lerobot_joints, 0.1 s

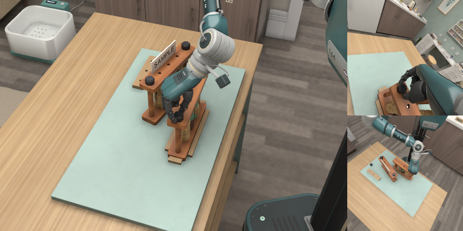R joints 93 43 -108 123 45 -70 87, 497 -55 192, 0 0 -100, 100 10 0, 5, tips 2 32 125, 28 59 126, 7 45 69, -10 42 61, -22 41 56. Torso joints 759. Base. Camera 671 771 1064, -13 -68 -72, -98 20 0
{"j1.pos": 93.4, "j2.pos": 42.6, "j3.pos": -107.6, "j4.pos": 123.0, "j5.pos": 45.3, "j6.pos": -69.8, "j7.pos": 86.9, "grip.pos": 5, "thumb_x.pos": 2.1, "thumb_y.pos": 31.7, "thumb_z.pos": 124.7, "index_x.pos": 27.6, "index_y.pos": 59.3, "index_z.pos": 126.3, "middle_x.pos": 6.6, "middle_y.pos": 44.5, "middle_z.pos": 69.3, "ring_x.pos": -9.9, "ring_y.pos": 42.4, "ring_z.pos": 61.5, "little_x.pos": -21.7, "little_y.pos": 40.8, "little_z.pos": 56.0, "t1.pos": 758.9, "forward.pos": 0.0, "left.pos": 0.0, "turn_left.pos": 0.0}

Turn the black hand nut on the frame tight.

{"j1.pos": 93.4, "j2.pos": 42.5, "j3.pos": -107.6, "j4.pos": 123.0, "j5.pos": 45.3, "j6.pos": -69.9, "j7.pos": 86.9, "grip.pos": 0, "thumb_x.pos": 12.6, "thumb_y.pos": 37.2, "thumb_z.pos": 123.7, "index_x.pos": 21.0, "index_y.pos": 52.3, "index_z.pos": 123.3, "middle_x.pos": 6.6, "middle_y.pos": 44.5, "middle_z.pos": 68.5, "ring_x.pos": -9.9, "ring_y.pos": 42.4, "ring_z.pos": 61.5, "little_x.pos": -21.1, "little_y.pos": 40.8, "little_z.pos": 55.2, "t1.pos": 758.9, "forward.pos": 0.0, "left.pos": 0.0, "turn_left.pos": 0.0}
